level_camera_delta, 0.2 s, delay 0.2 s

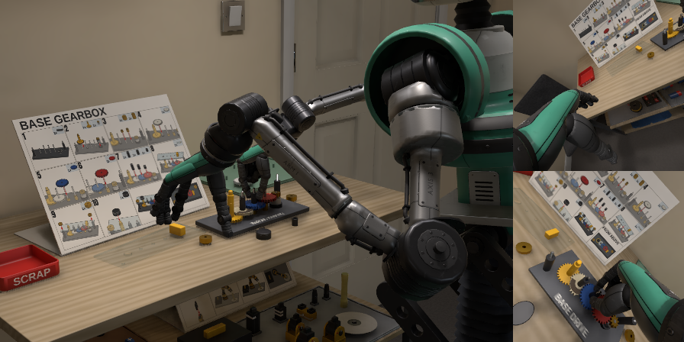R -8 515 1590, 0 100 -1, -89 0 46, 3, tips 15 33 125, 16 59 126, 7 43 74, -10 40 66, -21 39 59. L -95 406 1099, 0 100 0, 80 0 -59, 96, tips 15 12 123, 21 -106 124, 4 -106 125, -13 -107 122, -28 -104 102. Base. Camera 580, 0 28 96, 100 0 0

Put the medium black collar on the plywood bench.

R501491500500500500497t501513496i502486494m500500497r500500496l501500497 L500500500 B500500500
